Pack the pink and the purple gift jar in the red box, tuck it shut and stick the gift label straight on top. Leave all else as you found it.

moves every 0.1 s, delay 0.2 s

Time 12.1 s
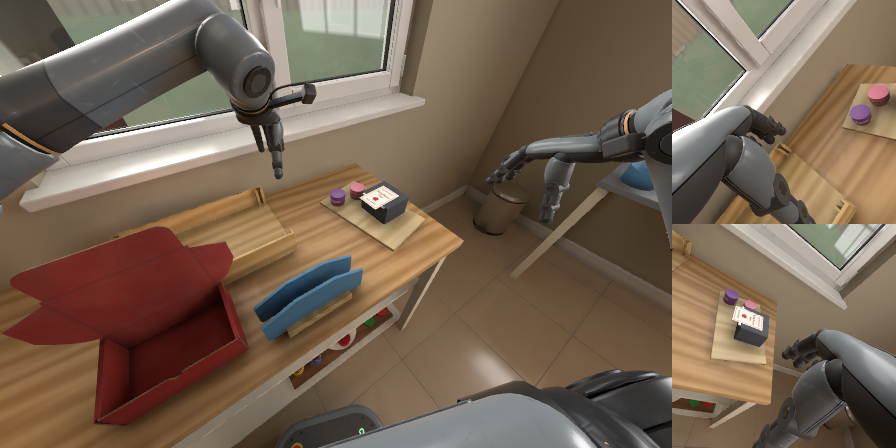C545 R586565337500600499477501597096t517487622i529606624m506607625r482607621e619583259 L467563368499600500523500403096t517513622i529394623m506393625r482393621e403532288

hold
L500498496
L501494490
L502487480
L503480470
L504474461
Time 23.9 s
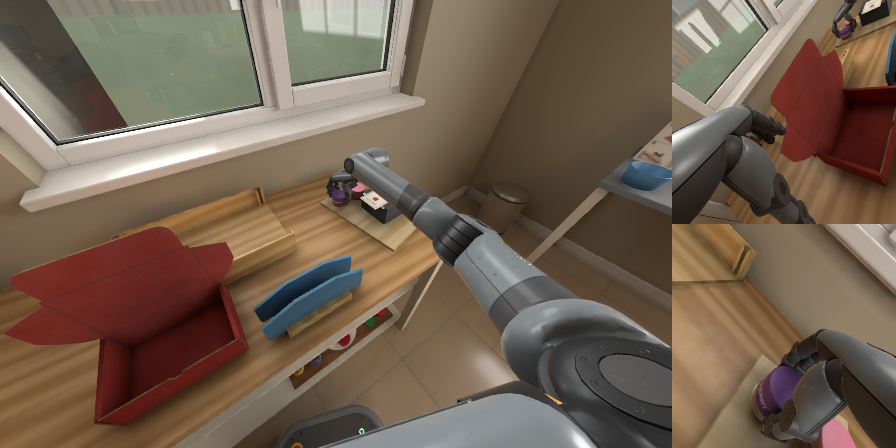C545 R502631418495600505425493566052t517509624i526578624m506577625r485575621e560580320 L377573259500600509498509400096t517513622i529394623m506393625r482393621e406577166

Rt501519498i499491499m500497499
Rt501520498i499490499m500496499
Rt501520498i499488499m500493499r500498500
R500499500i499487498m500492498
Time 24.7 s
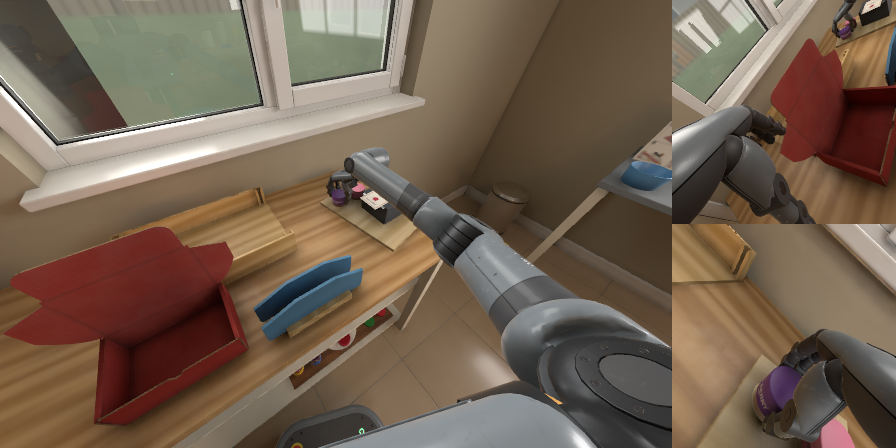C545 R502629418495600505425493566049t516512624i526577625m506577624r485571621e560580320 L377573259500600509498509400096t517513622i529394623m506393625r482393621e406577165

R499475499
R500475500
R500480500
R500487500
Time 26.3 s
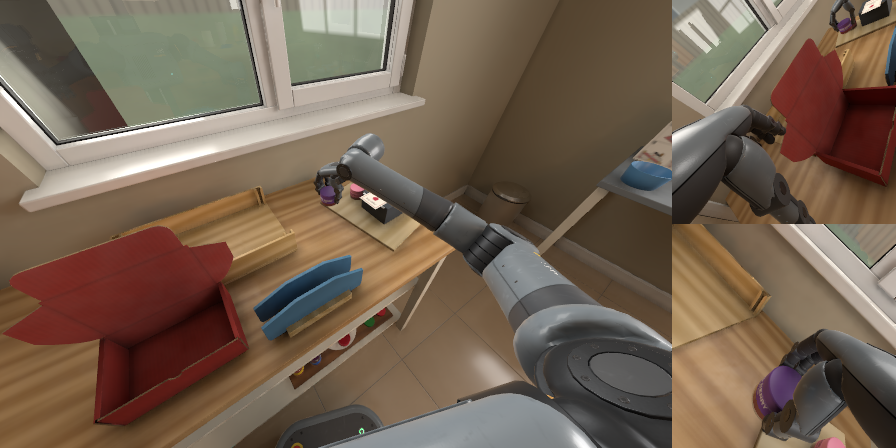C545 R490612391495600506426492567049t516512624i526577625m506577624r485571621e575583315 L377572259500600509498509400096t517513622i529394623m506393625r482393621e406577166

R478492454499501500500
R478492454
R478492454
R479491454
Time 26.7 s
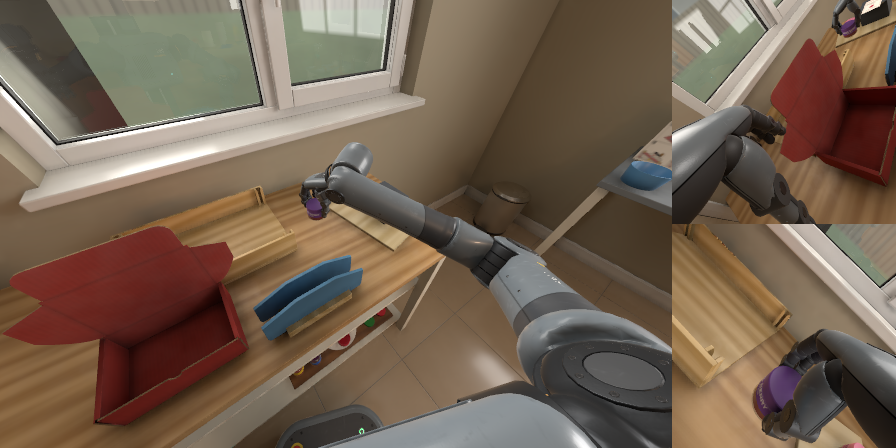C545 R482609374495600505427493568049t516512624i526577625m506577624r485571621e577587311 L377572259500600509498509400096t517513622i529394623m506393625r482393621e406577166

R479491454
R479491454500501500500e491504501
R478492454
R478492454
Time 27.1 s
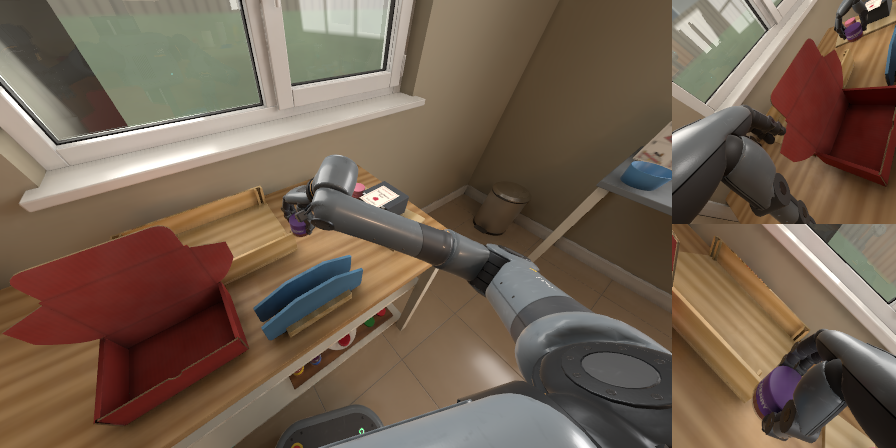C545 R473606354495600505427492568049t517512624i526577625m506577624r485571621e575590311 L377572259500600509498509400096t517513622i529394623m506393625r482393621e406577166

R479492454499500500500
R479491454
R478492455
R476494455
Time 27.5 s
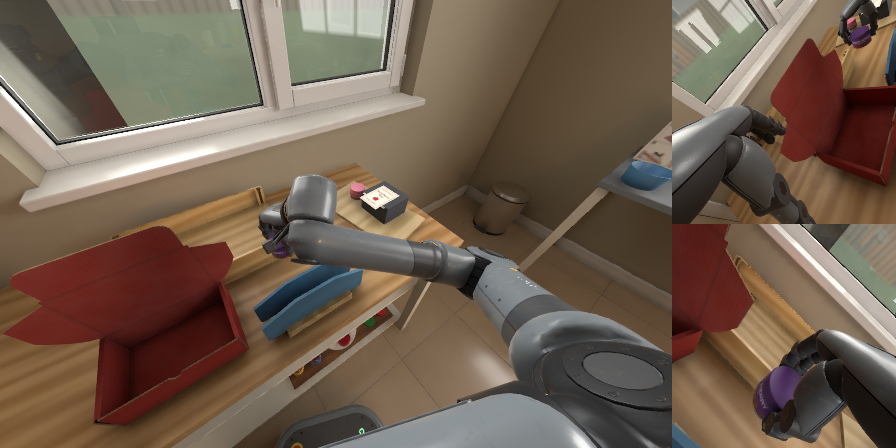C545 R464602334495600505428492569049t516512624i526577625m506577624r485571621e567593311 L377572259500600509498509400096t517513622i529394623m506393625r482393621e406577166

R473498457500501499500
R469502462
R466506465499501500500
R463509468
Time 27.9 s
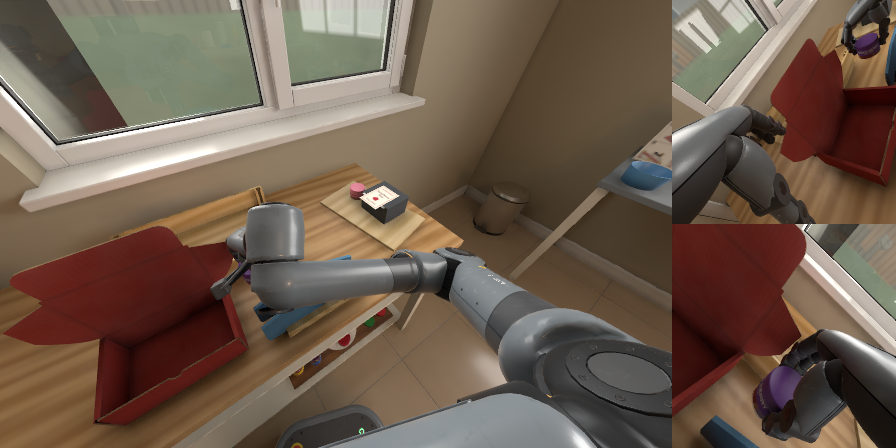C545 R450601314495600506429493570049t517512624i526577625m506577624r485571621e553594313 L377572259500600509498509400096t517513622i529394623m506393625r482393621e406577166

R461510471e461496497
R461509475e464485503
R465508480e469477508
R474506487e478478508
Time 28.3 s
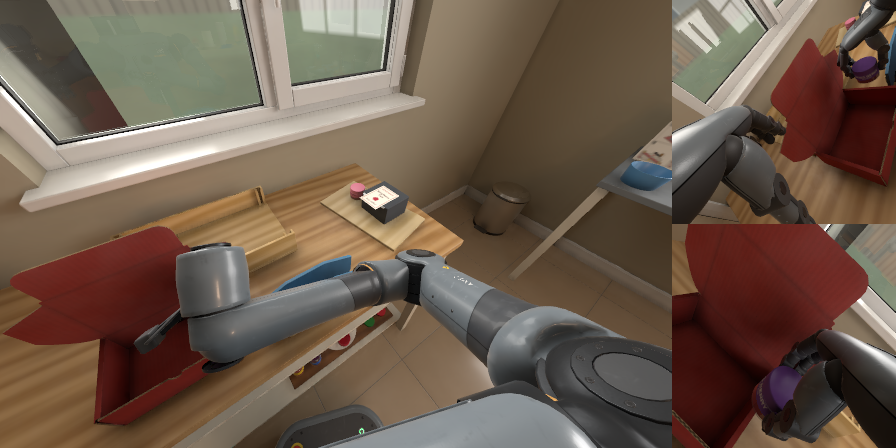C545 R434606302496600505429493570049t517512624i526577625m506577624r485571621e536592312 L377573259500600509498509400096t517513622i529394623m506393625r482393621e406577166

R484503492e486487503
R493501496t503520497m500494499e493495500
R498500499e498499500
hold
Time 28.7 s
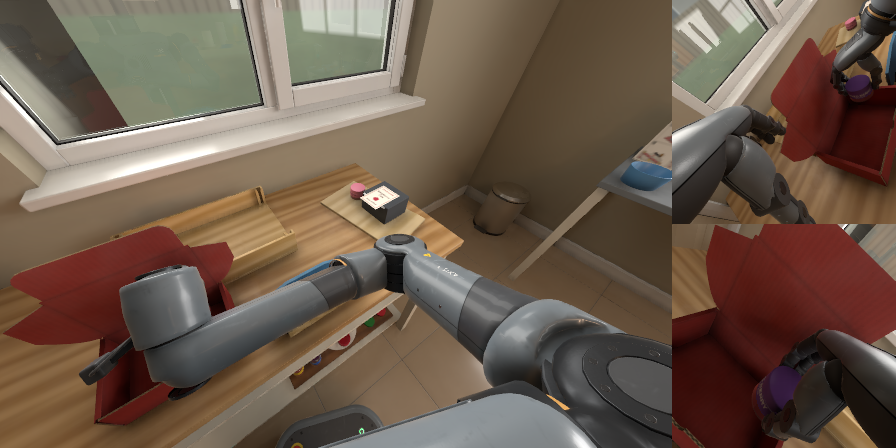C545 R427607299495600505429493570049t517512624i526577625m506577624r485571621e529586314 L377573259500600509498509400096t517513622i529394623m506393625r482393621e406577166

hold
R501500500500501500500
hold
R500502500
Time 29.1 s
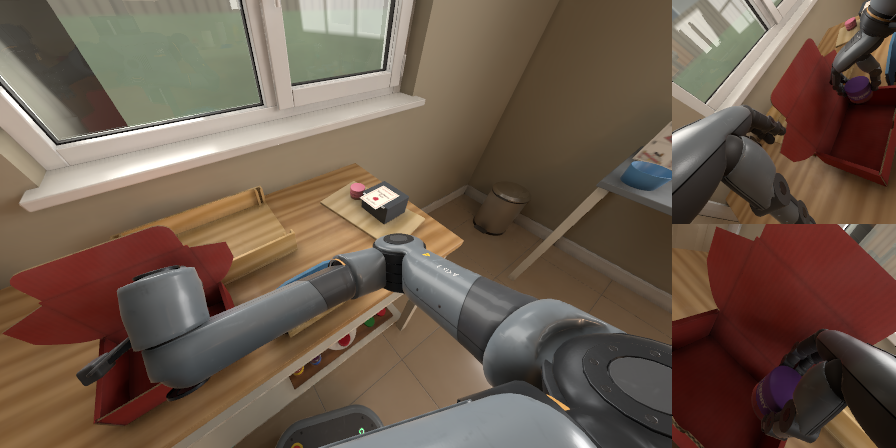C545 R428607299495600505429493570049t517512624i526577625m506577624r485571621e529586314 L377572259500600509498509400096t517513622i529394623m506393625r482393621e406577166

R500506500
R501514500
R501523500500501500500
R500531500
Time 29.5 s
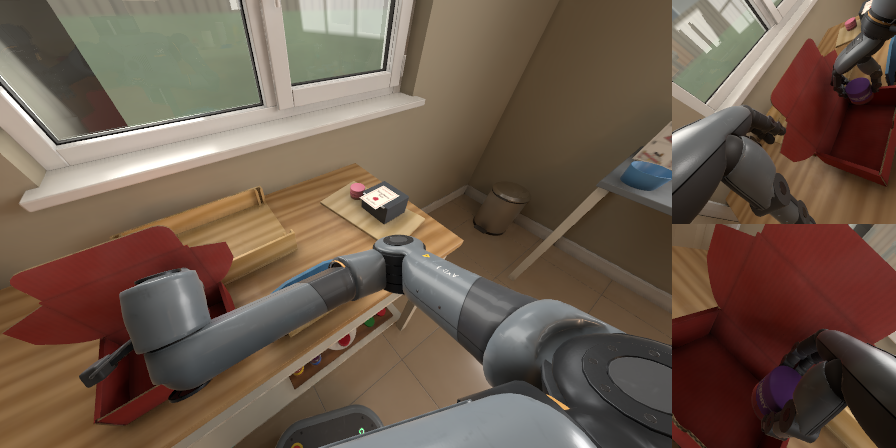C545 R428610299495600505429493570049t517512624i526577625m506577624r485571621e529587313 L377572259500600509498509400096t517513622i529394623m506393625r482393621e406577166

R500535500
R501534500e507508497
R501529500e505506497
R500523500e504505497
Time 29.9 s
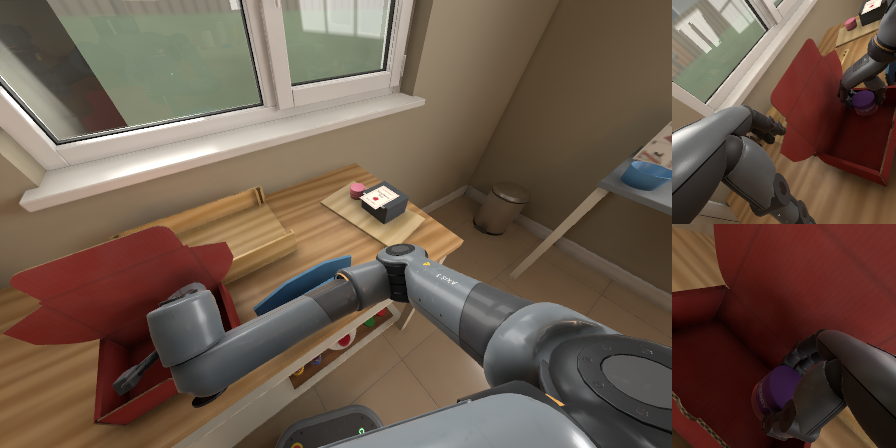C545 R428624299495600505430493571049t517512624i526577625m506577624r485571621e532591312 L377572259500600509498509400096t517513622i529394623m506393625r482393621e406577166

R500516500
R500509500
R500505500
R500502500
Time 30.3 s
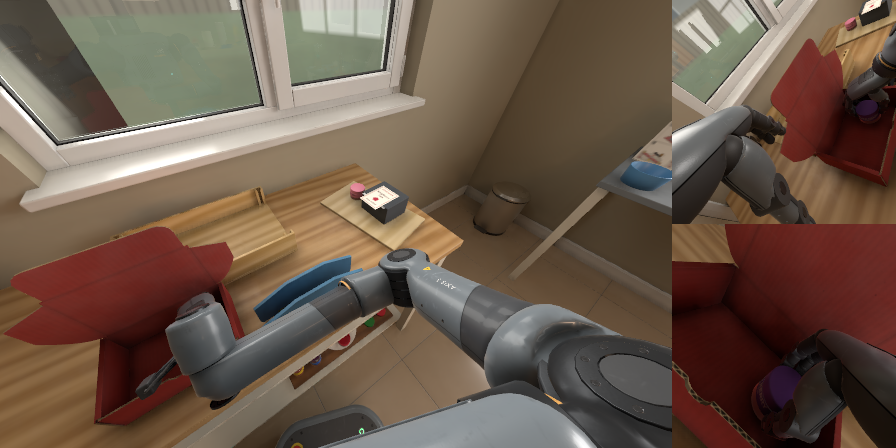C545 R428632299495600505430493571049t517512624i526577625m506577624r485571621e533593310 L377573259500600509498509400096t517513622i529394623m506393625r482393621e406577166

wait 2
Rt501510499i500494499m500497499
Rt500499500i500499500m500499500
Ri500501500m500501500r500501500
R501498500t500499500i500502500m500502500r500502500
R501493500t500499500i500503500m500503500r500503500
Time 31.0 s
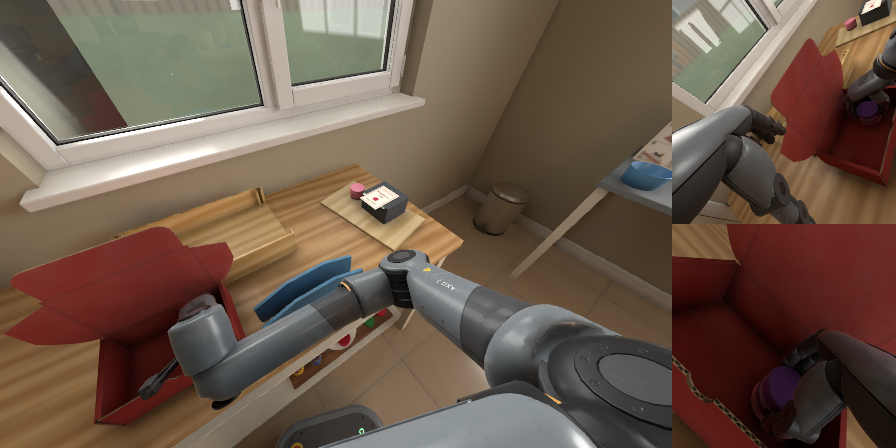C545 R428633299495600505430493571052t517510624i526578625m506578625r485571621e533594310 L377573259500600509498509400096t517513622i529394623m506393625r482393621e406577166

R500485500t500498500i500503500m500503500r500504500
R500474500t500493500i501509500m500508500r499513500
R500464500t500489500i501513500m500513500r499516501
R503456501500501500500t500485500i501516500m500517500r498520501e494486508
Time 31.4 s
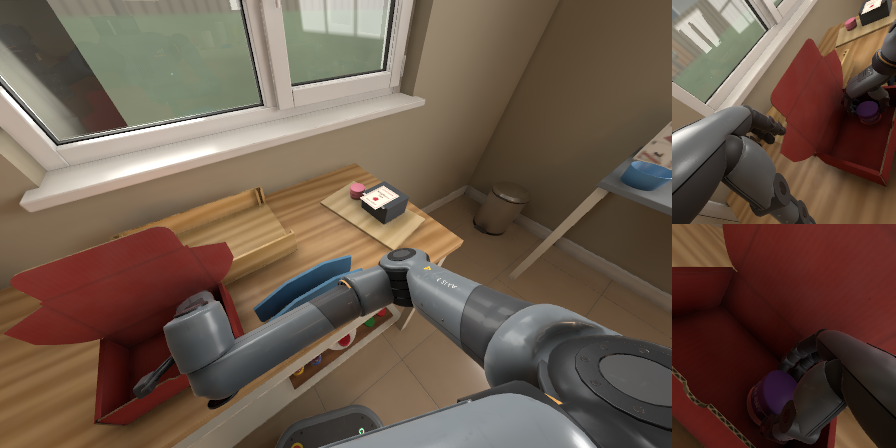C545 R428625299495600505430493571062t517506624i527584625m506584625r485579621e533592311 L377573259500600509498509400096t517513622i529394623m506393625r482393621e406577166

R508453503500502500500t500484498i501514500m500518500r498521500
R520460509500504500500t500488498i501511500m500515500r498518499e509482514
R533471516500506500500i501507499e523480517
R544483523500508500500i500505498e536488514
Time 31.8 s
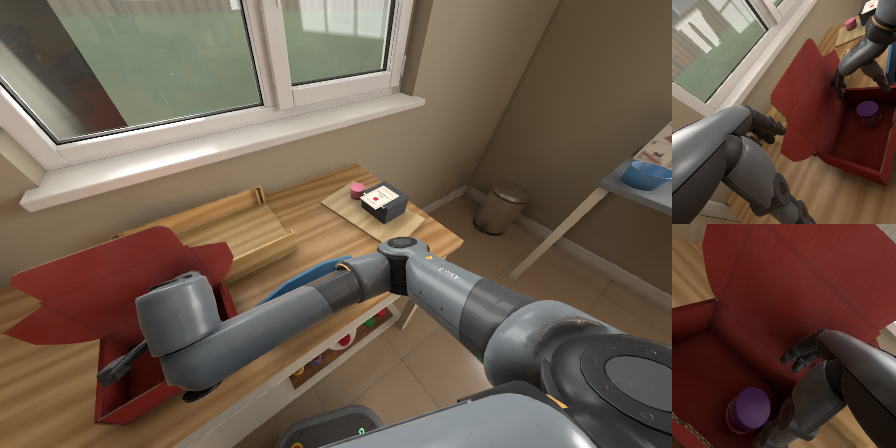C545 R432608301495600505432493573096t517490623i529601625m506603625r482602622e533586315 L377573259500600509498509400096t517513622i529394623m506393625r482393621e407577166

R552491528500510499500
R552496534500511499500
R548498539500511499500
R542500545500511499500
